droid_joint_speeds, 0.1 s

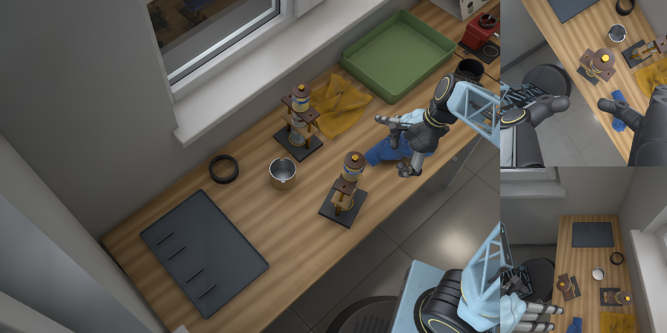R joints 14 -1 -52 130 21 55 -18, 305 -346 391, 27 15 -95, 49 -87 0, 45, tips 0 -35 158, 30 122 159, 0 33 160, -30 125 157. Torso joints 532. Camera 340 422 1564, 24 -43 -87, -91 -41 -5

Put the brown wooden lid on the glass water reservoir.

done
